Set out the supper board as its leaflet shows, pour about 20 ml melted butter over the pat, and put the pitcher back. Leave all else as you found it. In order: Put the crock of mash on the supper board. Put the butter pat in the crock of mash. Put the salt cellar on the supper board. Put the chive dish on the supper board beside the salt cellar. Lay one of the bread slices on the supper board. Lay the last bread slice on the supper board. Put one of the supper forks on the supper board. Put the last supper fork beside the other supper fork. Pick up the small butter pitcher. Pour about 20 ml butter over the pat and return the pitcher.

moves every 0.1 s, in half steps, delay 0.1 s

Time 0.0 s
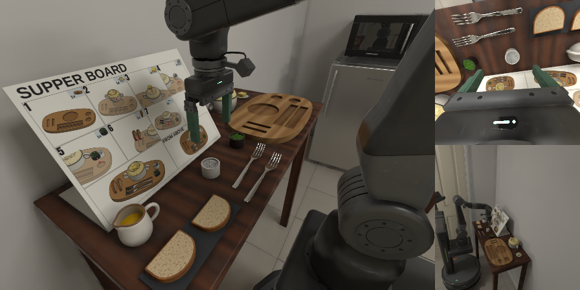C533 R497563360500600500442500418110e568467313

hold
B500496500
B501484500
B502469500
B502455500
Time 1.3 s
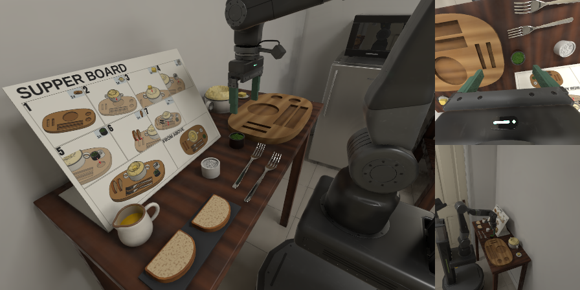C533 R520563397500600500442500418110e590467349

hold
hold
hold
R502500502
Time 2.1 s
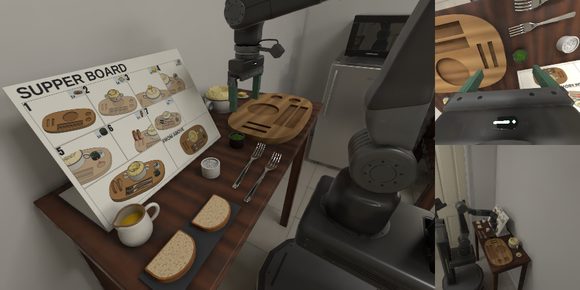C533 R520563400500600499437499422100e589467350

R499498603488554498460
R499500621488564498500
R500500629488570497496
R500502631486572496500
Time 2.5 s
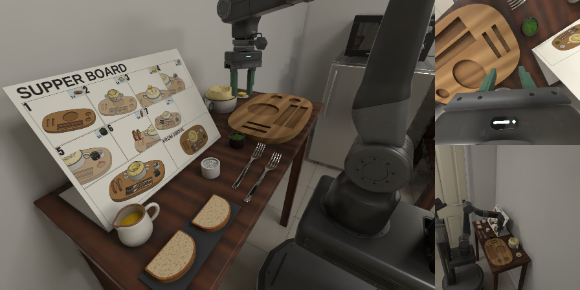C533 R520562427499599489408494461046e574470365

R499502633486572498500
R499504635486572498500
R499504635486570498500
R497506633486570498500
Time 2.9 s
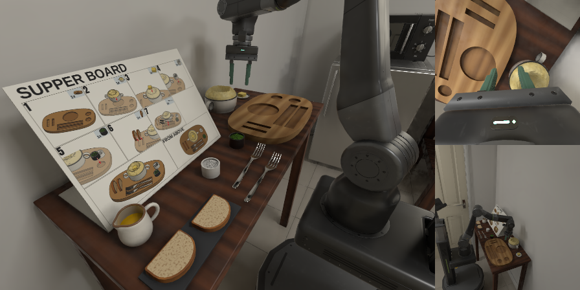C533 R519563456492598480401495515046e563479388

R498508627488568498500
R498512609490560499500
R497514584492548499500
R496516550496530499500
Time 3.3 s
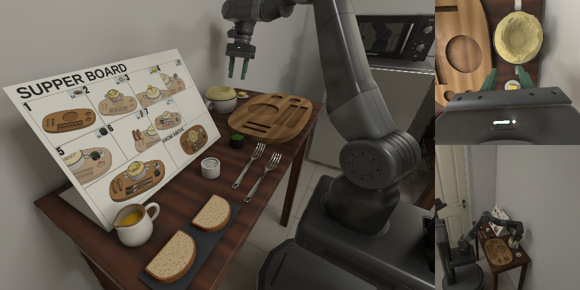C533 R518565478484596477415499553046e559488404

R495516522498514500500
R496512501
R497510496
R499506496502500500500
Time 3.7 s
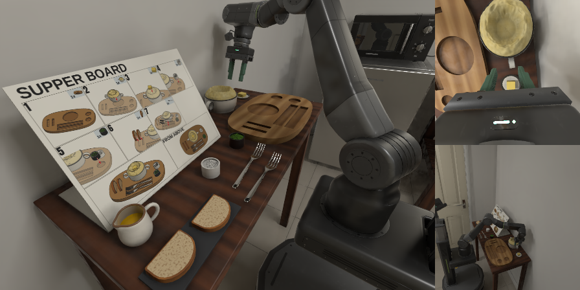C533 R518569483482596476421500561046e558493410

hold
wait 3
R501498494
R501496494
hold
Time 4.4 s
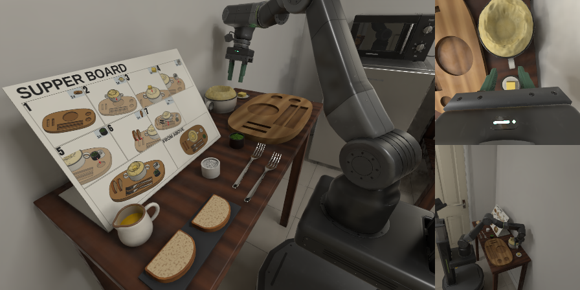C533 R517570482482596477421500561046e558493410

hold
hold
R501498496500500500489
R498498498500500500482
R496500499500496500500
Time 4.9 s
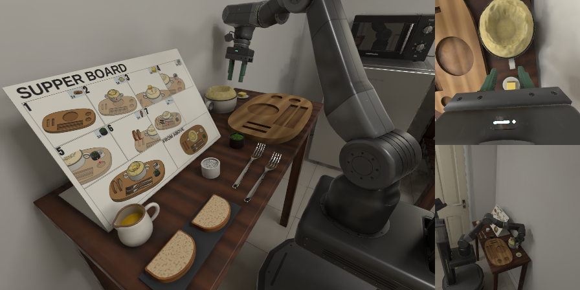C533 R517569482482596477421500561034e558493410

R494504501500492500500
R492508503500490500500
R488516502500488500500
R486530498500490500500
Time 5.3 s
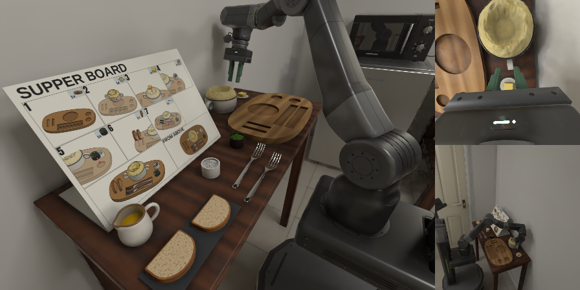C533 R515572483484596475417500555028e556495412

R489540493500494500500
R492550487
R490554483
R492548483
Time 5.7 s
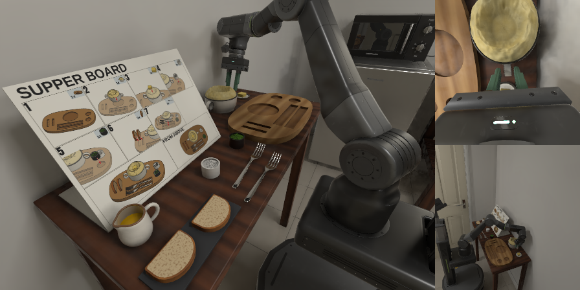C533 R513581482485595475415501553028e554497413

R494538487
R497524492
R499512494502500500472
R499504496
